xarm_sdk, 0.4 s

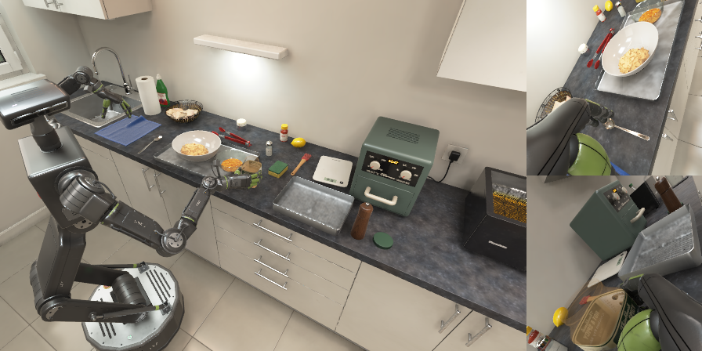R 683 -238 87, 87 44 -21, 45 -89 0, 75, tips 17 2 124, 22 92 125, 5 92 125, -12 91 121, -27 87 110. L 314 379 238, -14 4 -99, -94 31 14, 96, tips 15 12 123, 21 -106 124, 4 -106 125, -13 -107 122, -28 -104 102. Base. Camera 63 -1079 911, 49 60 -63, 77 -63 1
right.set_servo_cartesian([683.1, -238.1, 87.0, 178.9, -78.0, 28.0])
right.set_gripper_position(662)
right.move_thumb(17.1, 2.2, 124.3)
right.move_index(21.7, 91.9, 125.2)
right.move_middle(4.7, 91.8, 125.4)
right.move_ring(-12.5, 91.3, 121.3)
right.move_little(-26.7, 87.2, 109.8)
left.set_servo_cartesian([313.6, 379.1, 238.0, 171.8, -0.1, -108.3])
left.set_gripper_position(850)
left.move_thumb(15.1, 12.0, 123.1)
left.move_index(21.1, -105.7, 124.2)
left.move_middle(4.0, -106.2, 125.3)
left.move_ring(-12.5, -106.9, 121.6)
left.move_little(-28.1, -104.4, 102.2)
base.move(0.0, 0.0, 0.0)

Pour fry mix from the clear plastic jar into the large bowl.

right.set_servo_cartesian([683.0, -238.7, 84.1, 180.3, -77.8, 26.6])
right.set_gripper_position(795)
right.move_thumb(16.6, -7.9, 124.1)
right.move_index(21.8, 101.5, 125.1)
right.move_middle(4.8, 102.4, 125.4)
right.move_ring(-12.5, 98.7, 121.3)
right.move_little(-27.8, 97.4, 105.4)
left.set_servo_cartesian([313.8, 378.9, 238.1, 171.7, -0.1, -108.4])
base.move(0.1, -0.2, 0.0)
